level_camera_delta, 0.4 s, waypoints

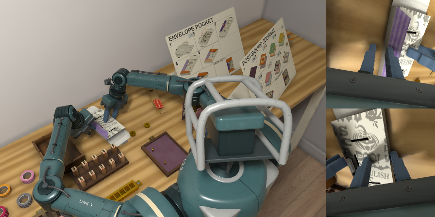R -234 987 885, -32 92 -21, 62 37 69, 38. L -304 981 813, 20 89 40, 66 -42 62, 19. Base. Camera 1010, 0 72 69, 100 0 0

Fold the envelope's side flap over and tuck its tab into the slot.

R500500499500500500499 L502506504511502490501
